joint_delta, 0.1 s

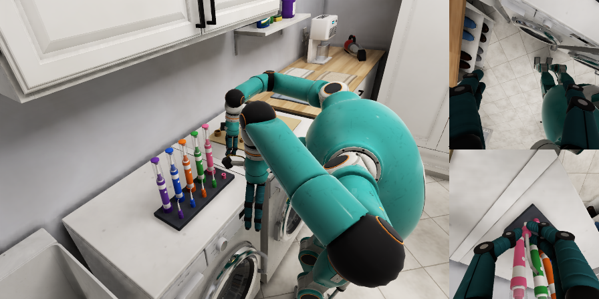R joints 88 57 -61 116 -94 89 140, 440 -108 126, 13 10 -99, -46 89 3, 4, tips 0 -10 145, 12 12 146, -12 11 146. L joints 69 112 -19 136 -50 100 -34, 246 313 277, 0 1 -100, 0 -100 -1, 126, tips 0 75 145, 12 -74 147, -12 -74 147. Torso joints 466. Base. Camera 161 804 772, 26 -79 -55, -96 -26 -7

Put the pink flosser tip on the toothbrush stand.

R520443472461481490519496t500505498i500495498m500496498 L501501501500502500500500 B500500500
